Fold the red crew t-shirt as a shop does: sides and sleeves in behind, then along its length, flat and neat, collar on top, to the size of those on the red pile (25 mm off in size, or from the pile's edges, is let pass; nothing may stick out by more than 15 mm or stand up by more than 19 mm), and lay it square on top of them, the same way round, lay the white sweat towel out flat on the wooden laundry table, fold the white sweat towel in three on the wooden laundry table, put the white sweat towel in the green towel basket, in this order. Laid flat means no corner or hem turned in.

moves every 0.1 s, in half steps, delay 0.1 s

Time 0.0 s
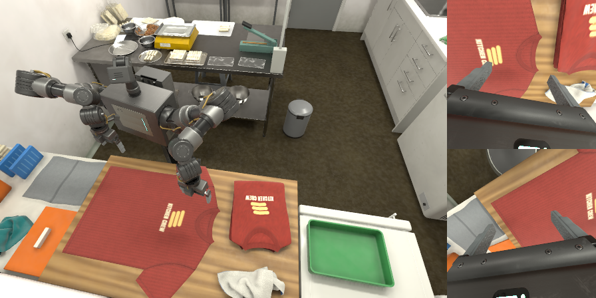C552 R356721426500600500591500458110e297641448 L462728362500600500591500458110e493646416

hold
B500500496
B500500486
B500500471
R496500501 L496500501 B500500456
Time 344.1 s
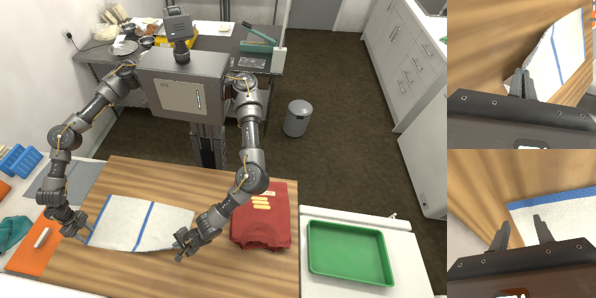C552 R329776335522594474521521596049e330677405 L435768322439579506446453570003e519678353

R507466486496500501500
R506466494
R510474502500502500500
R512480509503504499500
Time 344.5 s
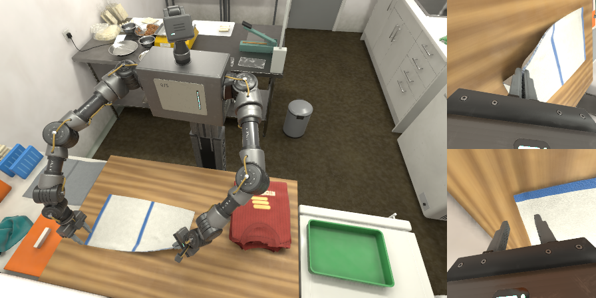C552 R330770332522593471521524595049e327674406 L435768321439579506446453570003e519678353

R514474509504506499503e485472505
R519468511504506499500
R529462513504506499505
R536460517506508500500
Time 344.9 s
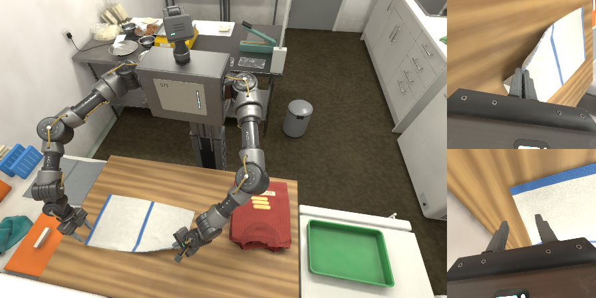C552 R333765334521594473525522594054e324669408 L435768322439579506446453570003e519678353

R544462520506508500500
R551472525507510498500
R554482526507514498500
R563488527507516498500
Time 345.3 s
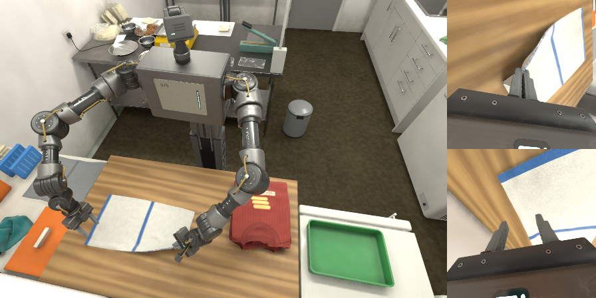C552 R342758338520595475531518593054e320664410 L435768322439579506446453570003e519678353

R570490530506516500503
R580492533506516500500e505494493
R586492533507516498504
R591494535507516498500
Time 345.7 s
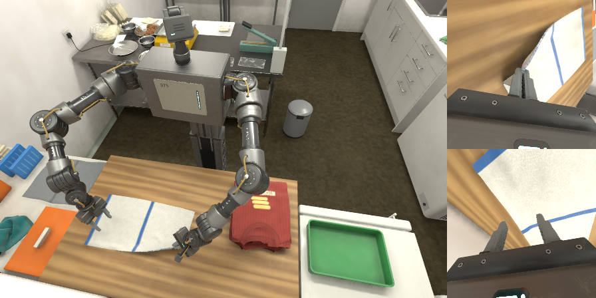C552 R356757344517596477542514590058e320663410 L435768322439579506446453570003e519678353

R594494534507516498500
R595496537508516501500
R598496535506516500500
R600496534506516500500
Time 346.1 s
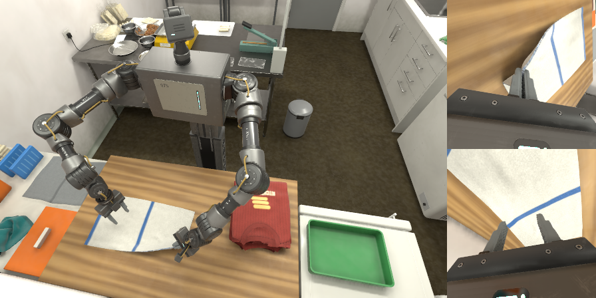C552 R375755352515597480552510585058e324664406 L435768322439579506446453570003e519678353

R598496534507516498500e551506459
R599496532507518498500e559502455
R594498530507518498500
R589498526506516500500
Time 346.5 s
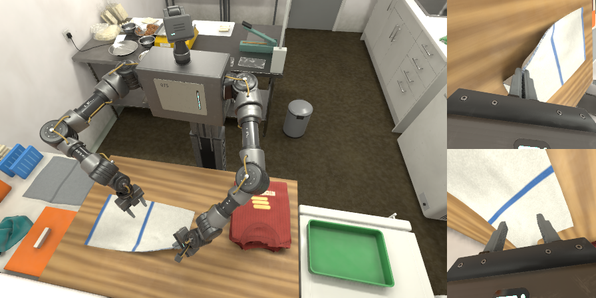C552 R395755358513598482562506579058e334666398 L435768321439579506446453570003e519678353

R585500522506516500500
R582502521504514499500
R578504520504512499500
R574508518504512499500
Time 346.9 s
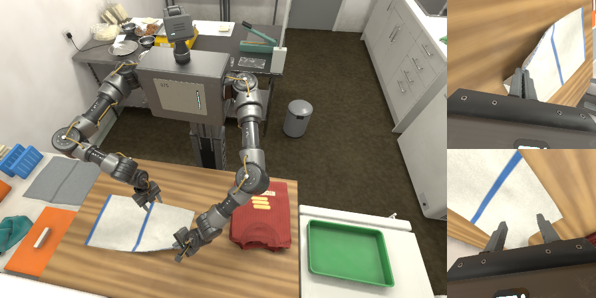C552 R411755363511598485570503572058e347668391 L435768322439579506446453570003e519678353

R573512516504512501500
R571516515502512501500e568514478
R574518514502510501500e573514480
R570520513503510499500e569516485
